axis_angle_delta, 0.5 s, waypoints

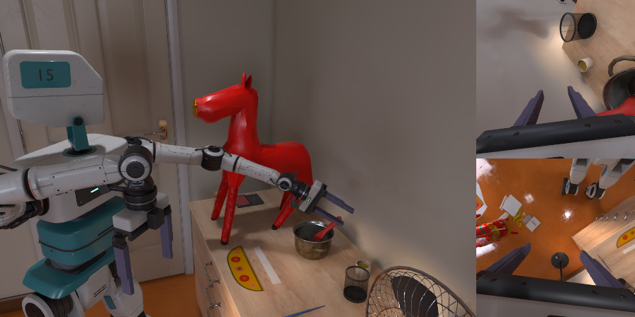R 516 -241 421, 0 0 -100, 0 100 0, 128. L 796 545 219, 88 15 -45, -46 4 -89, 62. Camera 1031 -807 980, -42 83 -37, 89 45 -1

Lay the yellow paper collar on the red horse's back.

left position: -0.2 -4.7 -1.9; rotation: -0.96 -0.24 0.15 38.5
